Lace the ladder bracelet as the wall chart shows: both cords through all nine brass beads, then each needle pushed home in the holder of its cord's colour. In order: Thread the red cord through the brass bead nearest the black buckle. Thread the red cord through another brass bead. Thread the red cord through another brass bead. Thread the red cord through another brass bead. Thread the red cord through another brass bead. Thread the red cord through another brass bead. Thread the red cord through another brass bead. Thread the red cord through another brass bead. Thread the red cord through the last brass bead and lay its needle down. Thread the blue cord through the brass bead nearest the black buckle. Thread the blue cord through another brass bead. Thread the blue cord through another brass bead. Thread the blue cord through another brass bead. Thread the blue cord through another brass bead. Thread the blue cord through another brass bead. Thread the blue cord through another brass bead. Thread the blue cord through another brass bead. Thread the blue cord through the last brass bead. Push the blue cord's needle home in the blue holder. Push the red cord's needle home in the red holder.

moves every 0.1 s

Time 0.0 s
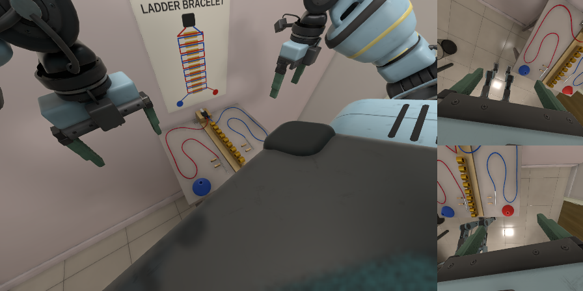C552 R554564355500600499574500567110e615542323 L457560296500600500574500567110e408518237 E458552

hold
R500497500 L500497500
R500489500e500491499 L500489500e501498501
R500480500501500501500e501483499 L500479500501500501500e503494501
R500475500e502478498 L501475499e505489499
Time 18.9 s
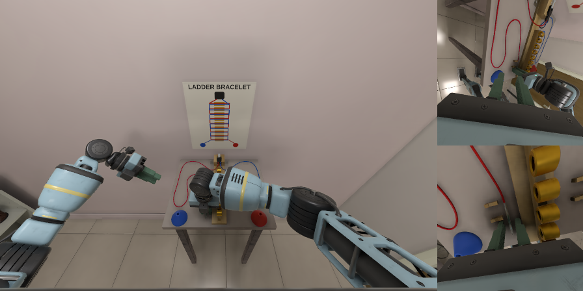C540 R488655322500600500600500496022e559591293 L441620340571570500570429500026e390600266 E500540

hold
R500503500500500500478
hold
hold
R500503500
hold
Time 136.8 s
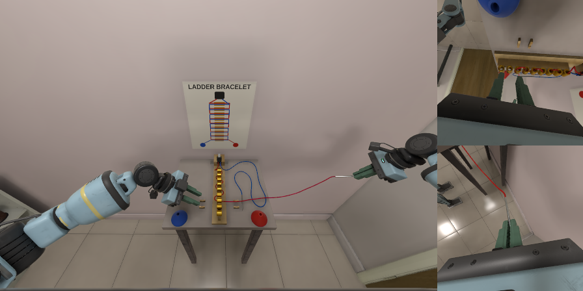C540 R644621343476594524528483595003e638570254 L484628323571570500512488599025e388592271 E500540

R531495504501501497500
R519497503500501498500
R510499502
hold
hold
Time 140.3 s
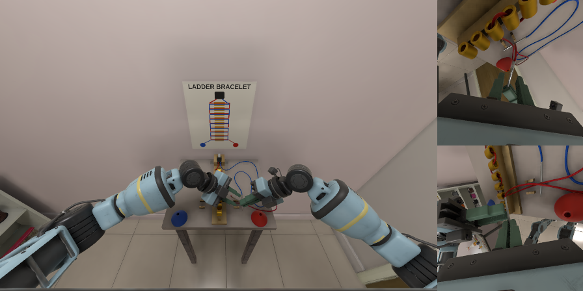C540 R522627316430571500571570499003e615600262 L520629323571570499551450570025e414597284 E500540

L505505500
L503503500
hold
hold
hold
L500500500500500500475
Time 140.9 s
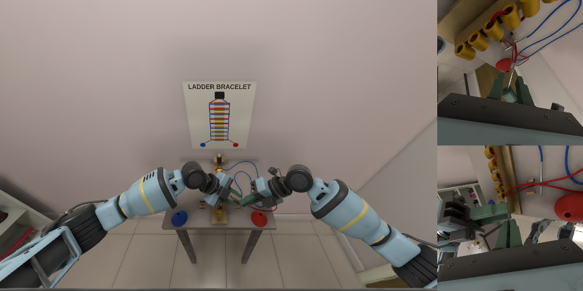C540 R522627316430571500571570499003e615600262 L521630323571570499550450570025e415597284 E500540

hold
hold
hold
hold
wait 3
R500500500500500500521
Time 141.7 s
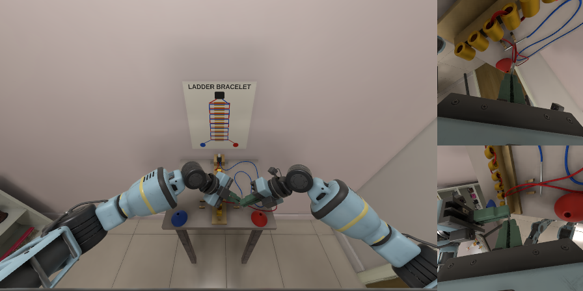C540 R522627316430571500571570499003e615600262 L521630323571570499550450570003e415597284 E500540

hold
hold
hold
R502498500
R506494500499500501500 L499500500500500501500
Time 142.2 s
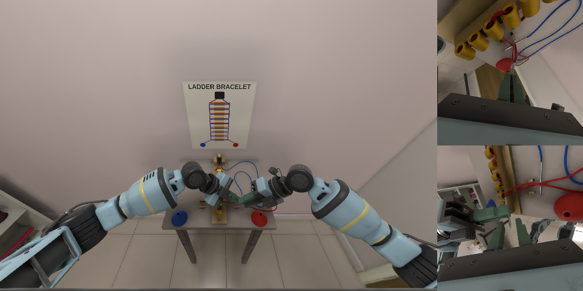C540 R523626316430571500571570499024e615600262 L521630323571570499551450570003e415597284 E500540

R508492504 L499499500506505501500
R506494511 L500500500516515500500
R504496516 L500500500525526500500e497492505
R501498519 L500500501532532500500
R500500519 L500500501535536500500
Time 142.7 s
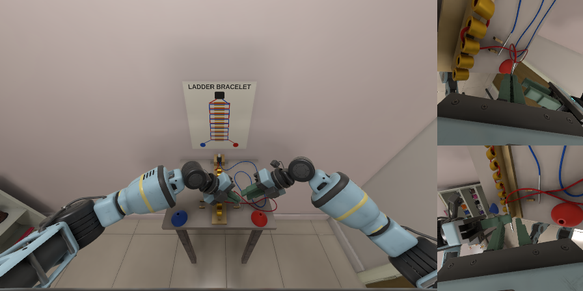C540 R526624323429571500571571499024e614598265 L521630323571571500569431519003e414594286 E500540

R498502516 L500501499536537500500
R496503510 L499500500536536500500
R495505504 L499500500535536500500
R495506501 L500500501530530500500e498492504
R495505500 L500500500522522500500
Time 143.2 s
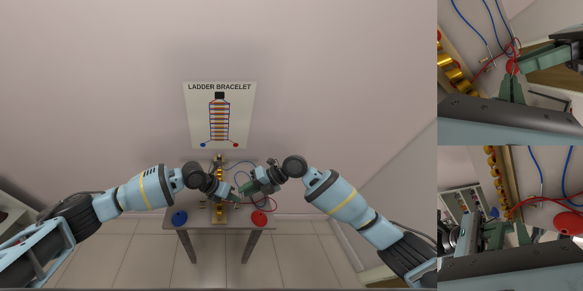C540 R523627327429571500571571499024e610599268 L521630323571571500555445437003e413591288 E500540

R497503500 L500500500513513500500
L500500500505506500500
L500500500
hold
R500500500
R500500500500500500476
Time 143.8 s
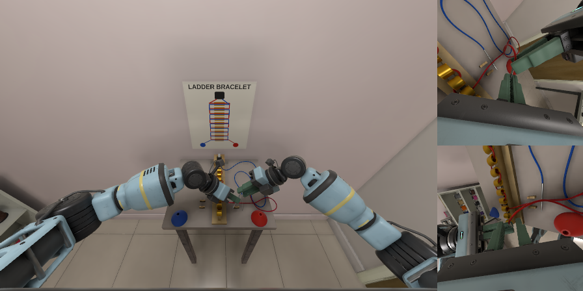C540 R523627327429571500571571499024e610600268 L521630323571571499549450429003e413590289 E500540

hold
hold
hold
hold
hold
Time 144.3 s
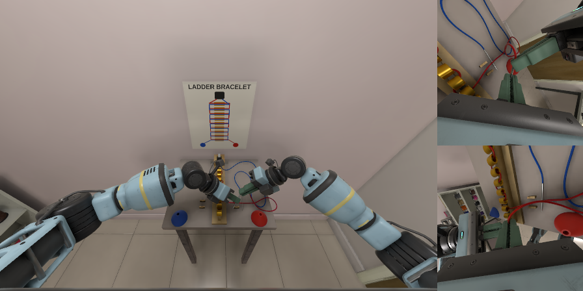C540 R523627327429571500571571499003e610600268 L521630323571571499549450429003e413590289 E500540

R500500500 L500500500500500500523
hold
hold
hold
hold
L498498500
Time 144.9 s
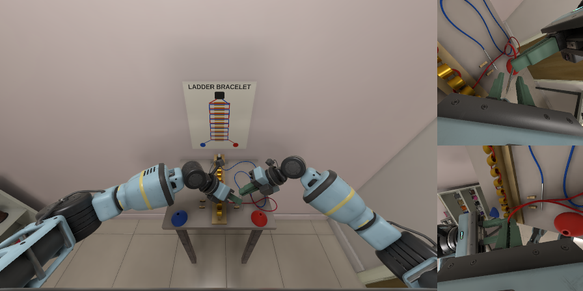C540 R523627327429571500571571499003e610600268 L521630323571571499549450429026e413590289 E500540

L496496500
R500501500497503500500 L491495500502502500500
R501503499493507500500 L485494500505504500500
R502505498488512500500 L478495500508508500500
R503506497484516500500 L473497499512513499500
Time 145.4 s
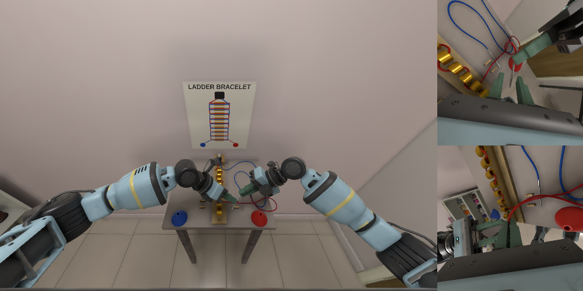C540 R523628327429571500570570484003e610600267 L514627323570571500545455422026e407588287 E500540

R503508497480519499500 L470502500516516499500
R504509497478522499500 L469507500518518500500
R504510496477524500500 L471511500518518500500
R503511496476524500500 L475515500516516500500
R502512495476523500500 L481519499513513500500
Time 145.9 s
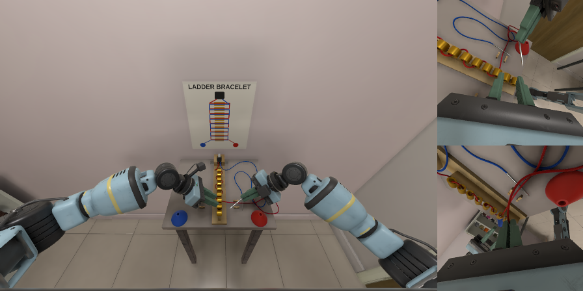C540 R525633325430571499553552433003e610602264 L499632323571570500517483403026e395588281 E500540

R501513496476524500500 L485521500511511500500
R500514495476524500500 L488521500509509500500e495503494
R499514495477524499500 L490518501507507500500
R499513495479522499500 L493513501505505500500
R499510496482518500500 L496508500503503500500
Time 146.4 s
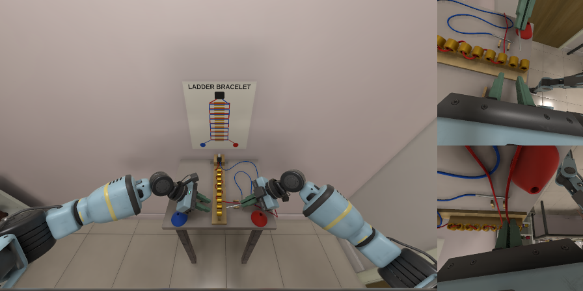C540 R525640322430572499516514402003e609606261 L493641323571570500501499400026e392590277 E500540

R500508497486514500500 L498504500502501500500
R500506498491509500500
R500503499495505500500
hold
hold
